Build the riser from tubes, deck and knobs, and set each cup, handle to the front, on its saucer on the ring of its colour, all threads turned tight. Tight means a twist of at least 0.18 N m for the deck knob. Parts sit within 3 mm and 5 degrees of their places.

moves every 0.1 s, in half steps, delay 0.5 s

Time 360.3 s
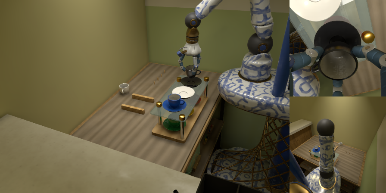C532 R549645549500600501483499599051t500467646i530516646m471517646e612532544

R500526500
R500516500t500509497i488493496m511493496
R502508500t500503499i496498499m504498499
Rt500499500i501500500m499500500
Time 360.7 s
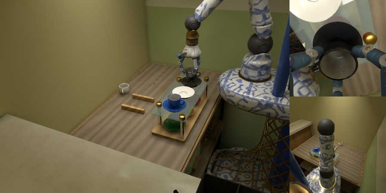C532 R549650549500600501483499598051t500467646i530516646m471517646e609532545

Rt500499500i501501500m499501500
Rt500498500i502501500m499501500
Rt500498500i502501500m498501500
Rt500494500i505503500m495503500
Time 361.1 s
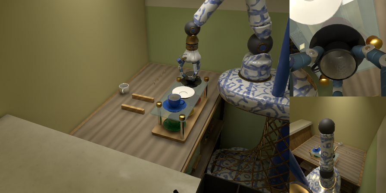C532 R549654549500600501483499598052t500466646i530516646m470517646e605533545

Rt500491500i507504500m493504500
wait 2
Ri502502500
Rm499501500
hold
